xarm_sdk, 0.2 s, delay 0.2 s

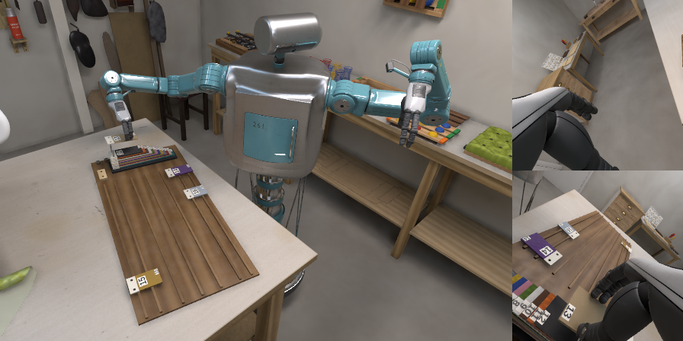R 143 -591 161, 0 0 -100, 75 66 0, 41, tips 15 19 124, 21 73 125, 4 77 125. L 314 411 450, 0 0 -100, -100 0 0, 96, tips 15 12 123, 21 -106 124, 4 -106 125. Base. Camera 1277 176 937, -79 -15 -59, -23 97 5
right.set_servo_cartesian([143.3, -591.3, 160.6, 179.8, -0.2, 131.6])
right.set_gripper_position(364)
right.move_thumb(14.8, 19.1, 124.1)
right.move_index(21.2, 73.4, 124.9)
right.move_middle(3.9, 77.0, 125.1)
left.set_servo_cartesian([314.4, 411.3, 450.1, 179.9, -0.2, -90.0])
left.set_gripper_position(850)
left.move_thumb(15.1, 12.0, 123.1)
left.move_index(21.2, -105.7, 124.2)
left.move_middle(4.1, -106.2, 125.3)
base.move(0.0, 0.0, 0.0)

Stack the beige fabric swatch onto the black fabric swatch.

right.set_servo_cartesian([143.3, -591.6, 135.2, 179.8, -0.2, 129.7])
right.set_gripper_position(233)
right.move_thumb(16.8, 41.8, 118.1)
right.move_index(20.9, 59.8, 121.8)
right.move_middle(3.8, 68.2, 122.9)
